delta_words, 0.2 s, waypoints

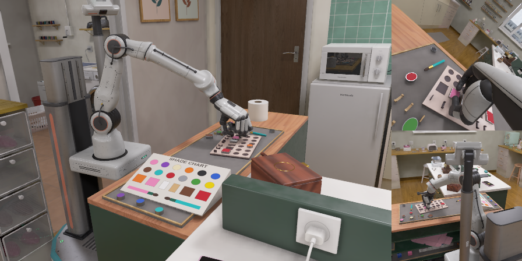R 165 510 1361, 1 100 1, 92 0 -38, 7, tips 25 46 155, 25 88 157, 9 62 105, -14 57 94, -30 55 85. Base. Camera 535, -1 33 95, 100 4 0

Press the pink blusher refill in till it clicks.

R left 10 up 8 near 13 tipnear 1 tipleft 1 open 22t499487499i498514499m500500500r500500500l500500500 B500500500
